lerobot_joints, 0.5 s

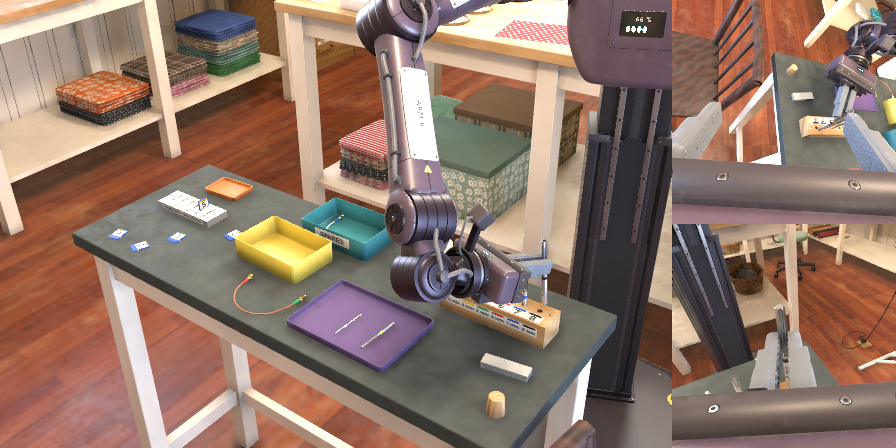R joints 89 32 -141 67 -14 92 -153, 427 -153 127, -67 70 -26, 72 69 0, 7. L joints 20 50 -12 134 -69 -17 -71, 454 88 279, 49 -64 -59, -53 -76 39, 110. Torso joints 767. Base. Camera 1397 -160 766, -82 -25 -51, -26 96 -5
{"right_j1.pos": 89.3, "right_j2.pos": 32.3, "right_j3.pos": -140.7, "right_j4.pos": 67.1, "right_j5.pos": -13.5, "right_j6.pos": 91.7, "right_j7.pos": -153.1, "right_grip.pos": 6, "left_j1.pos": 20.4, "left_j2.pos": 49.7, "left_j3.pos": -11.7, "left_j4.pos": 133.9, "left_j5.pos": -69.4, "left_j6.pos": -16.8, "left_j7.pos": -70.9, "left_grip.pos": 100, "t1.pos": 766.8, "forward.pos": 0.0, "left.pos": 0.0, "turn_left.pos": 0.0}

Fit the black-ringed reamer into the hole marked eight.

{"right_j1.pos": 94.6, "right_j2.pos": 32.5, "right_j3.pos": -144.0, "right_j4.pos": 72.1, "right_j5.pos": -14.1, "right_j6.pos": 85.7, "right_j7.pos": -153.1, "right_grip.pos": 0, "left_j1.pos": 20.4, "left_j2.pos": 49.7, "left_j3.pos": -11.8, "left_j4.pos": 133.9, "left_j5.pos": -69.4, "left_j6.pos": -16.9, "left_j7.pos": -70.9, "left_grip.pos": 100, "t1.pos": 766.8, "forward.pos": 0.1, "left.pos": 0.0, "turn_left.pos": 0.0}
